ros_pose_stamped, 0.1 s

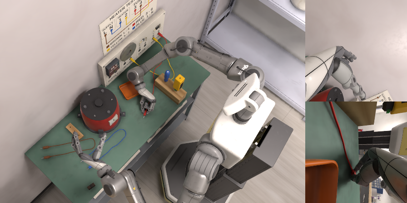R 487 42 14, -26 70 -67, -95 -30 5, 0, tips 16 37 134, 18 59 135, 7 47 76, -11 44 68. L 527 417 447, 57 -81 15, -82 -57 3, 104, tips 9 10 133, 25 -112 135, 7 -113 135, -11 -113 131. Base. Camera 135 641 1755, 19 -36 -92, -81 -58 6
right_pose: {position: {x: 0.4871, y: 0.0422, z: 0.0141}, orientation: {x: -0.731, y: 0.548, z: 0.341, w: 0.220}}
right_gripper: {position: 0.0002}
right_thumb: {thumb_x: 0.0163, thumb_y: 0.0367, thumb_z: 0.1338}
right_index: {index_x: 0.0178, index_y: 0.0587, index_z: 0.1349}
right_middle: {middle_x: 0.0068, middle_y: 0.0475, middle_z: 0.0765}
right_ring: {ring_x: -0.0106, ring_y: 0.0436, ring_z: 0.0681}
left_pose: {position: {x: 0.5268, y: 0.4170, z: 0.4466}, orientation: {x: 0.583, y: -0.290, z: 0.668, w: 0.359}}
left_gripper: {position: 0.1037}
left_thumb: {thumb_x: 0.0088, thumb_y: 0.0099, thumb_z: 0.1331}
left_index: {index_x: 0.0249, index_y: -0.1125, index_z: 0.1348}
left_middle: {middle_x: 0.0065, middle_y: -0.1125, middle_z: 0.1353}
left_ring: {ring_x: -0.0114, ring_y: -0.1132, ring_z: 0.1313}
base: {forward: 0.0000, left: 0.0000, turn_left: 0.000}

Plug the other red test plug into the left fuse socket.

right_pose: {position: {x: 0.4869, y: 0.0415, z: 0.0207}, orientation: {x: -0.731, y: 0.549, z: 0.341, w: 0.219}}
right_gripper: {position: 0.0000}
right_thumb: {thumb_x: 0.0213, thumb_y: 0.0761, thumb_z: 0.1134}
right_index: {index_x: 0.0258, index_y: 0.0213, index_z: 0.1118}
right_middle: {middle_x: 0.0068, middle_y: 0.0475, middle_z: 0.0735}
right_ring: {ring_x: -0.0106, ring_y: 0.0436, ring_z: 0.0657}
left_pose: {position: {x: 0.5267, y: 0.4168, z: 0.4467}, orientation: {x: 0.583, y: -0.291, z: 0.669, w: 0.358}}
